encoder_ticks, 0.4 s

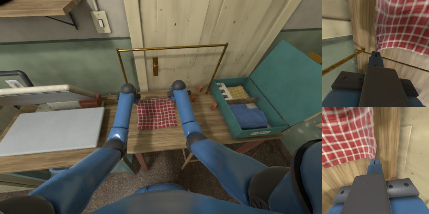R joints -6 31 75 -1 -82 -88, 705 -150 136, 42 3 -91, 91 6 42, 2. L joints -10 32 74 -2 -81 -87, 707 112 138, 42 -4 -91, -90 11 -42, 2. Torso joints 711. Base. Head -6 53. Camera 106 -7 829, 60 -6 -80, -10 -100 0
1977,2403,2906,2039,1116,1050,2,1934,2414,2890,2029,1125,1060,2,711,0,0,2048,1984,2647

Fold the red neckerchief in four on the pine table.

1972,2298,3037,2028,1164,1056,0,1923,2315,3016,2015,1167,1080,0,711,0,0,2048,1984,2647
